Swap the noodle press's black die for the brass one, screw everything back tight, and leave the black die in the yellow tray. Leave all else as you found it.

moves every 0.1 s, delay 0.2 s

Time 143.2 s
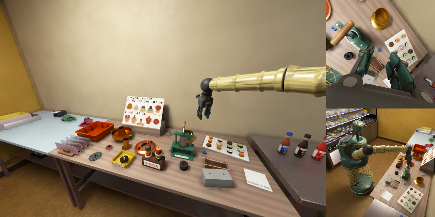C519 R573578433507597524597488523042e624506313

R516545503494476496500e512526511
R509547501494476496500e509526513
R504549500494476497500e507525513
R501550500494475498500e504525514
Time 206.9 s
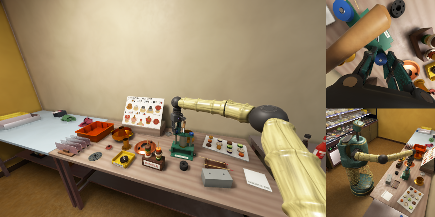C519 R524612440500600500404500470027e604545350

R499499500501550500500
R499499500501551500500e496490498
R499500500501550500500
R499500500501551500500
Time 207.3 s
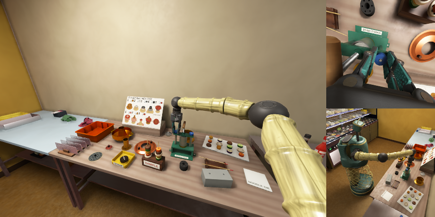C519 R524612441500600500411500545027e601540349

R499500500501551500500e495488496
R500500500501550500500
R500500499502551500500e496488496
R500500499502552500500
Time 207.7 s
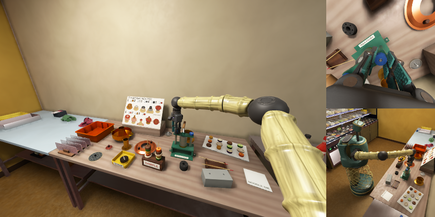C519 R524612441500600499468501595027e599536348

R500499499501553500500e493486496
R500499499501553500500
R500499499501554500500e491485496
R500499499501554499500
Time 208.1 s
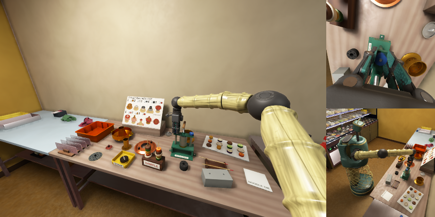C519 R524612441499600499546501589027e596530347

R500499499501545499500e490487496
R499499499501530499500
R500499499501521499500
R500499499501518499500
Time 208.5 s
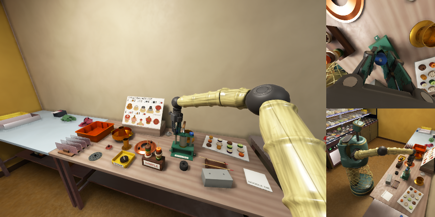C519 R524612441499600500593501536026e592524345

R500499499501517499500
R500499499500517499500e496495499
R500499500500500500504
hold
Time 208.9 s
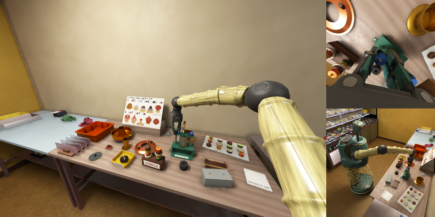C519 R524612441499600500600501509026e589521344

hold
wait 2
R499499500500501500500
R499499500500510500500
R499499500500519500500
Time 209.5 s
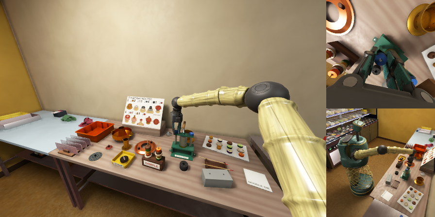C519 R524612441499600500599501512027e590522344

R500499500500515500500
hold
hold
R499499500500501500511
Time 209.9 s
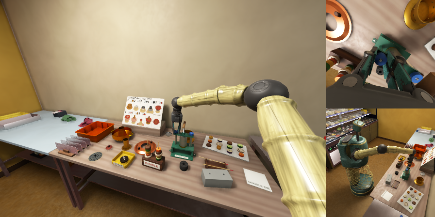C519 R524612441499600500600501494027e588520344

hold
hold
hold
R500500499
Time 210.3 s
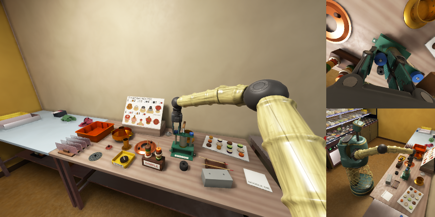C519 R524612441499600500600501493038e588520344

hold
hold
hold
R499490500
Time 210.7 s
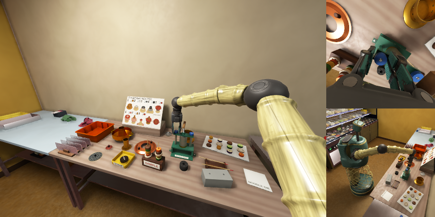C519 R524612441499600500600501493038e588520344

R499481500
R500475499
R500473499
R500466500e500491493
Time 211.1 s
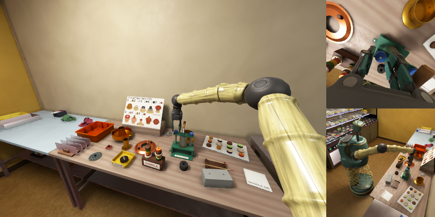C519 R524607441499600500600501493038e588518343

R499459498500500500540e500489491
R500455495500500500540e499485489
R501455490500500500540e501482486
R503464477500500500540e511479480
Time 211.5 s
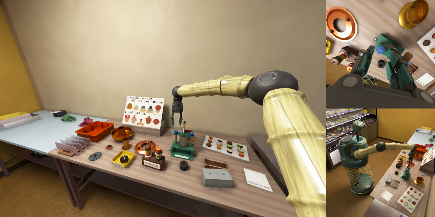C519 R524588440499600500600501493063e587511338

R505475465500500500529e520478475
R506483459e524479473
R506489459e523483474
R503494469e517489481
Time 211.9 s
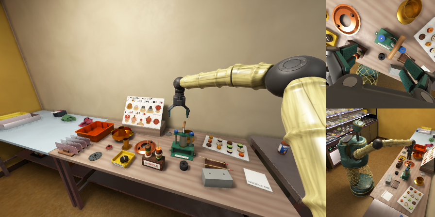C519 R526576429499600501600501493112e592504331

R502497480e511494489
R501499489
R501500494
hold
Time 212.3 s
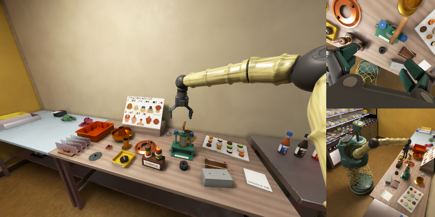C519 R527574416499600501600501493112e601498321

hold
hold
hold
hold
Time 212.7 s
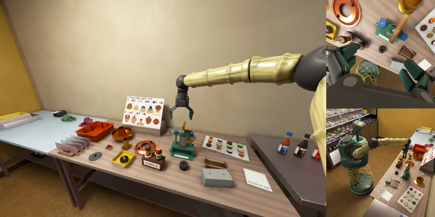C519 R528574416499600500600501493112e601498321

hold
hold
hold
hold
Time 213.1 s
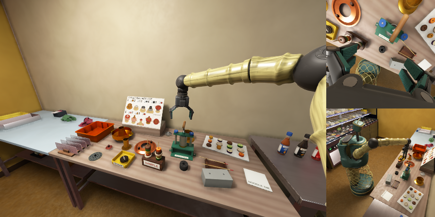C519 R528574416499600500600501493112e601498321

hold
hold
hold
hold
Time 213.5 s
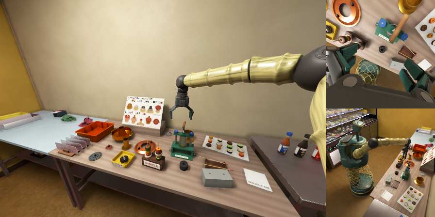C519 R528574416499600500600501493112e601498321

done
